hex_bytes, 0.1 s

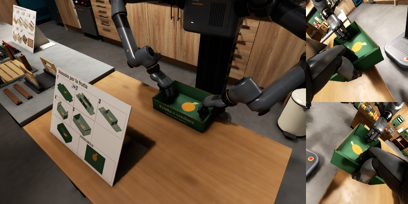R 25 608 745, -1 100 1, 74 1 -67, 21, tips 17 29 123, 25 65 125, 6 67 124, -14 67 121. L 216 608 586, 1 100 0, 81 -1 -59, 22, tips 17 -30 122, 25 -67 125, 6 -70 124, -15 -69 121. Base. Camera 642, -4 66 75, 100 7 0

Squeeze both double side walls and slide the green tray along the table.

7FD7EE8007CA806802F328008008008008008008008008008007EB7F68028138018397FE804F0880080080080080B7F480080F7FC800800800800800800
